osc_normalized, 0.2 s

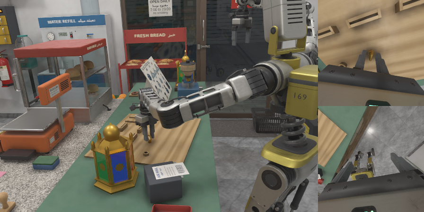R 388 -217 416, 0 0 -100, 0 -100 0, 110. L 468 370 40, 0 0 -100, 6 -100 0, 28. Base. Camera -445 1040 603, 73 -59 -34, -64 -76 -5

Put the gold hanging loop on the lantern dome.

[0.000, 0.000, 0.000, 0.000, 0.000, 0.000, -1.00, 0.000, -0.003, -0.009, 0.000, 0.000, 0.000, 0.49, 0.000, 0.000, 0.000]
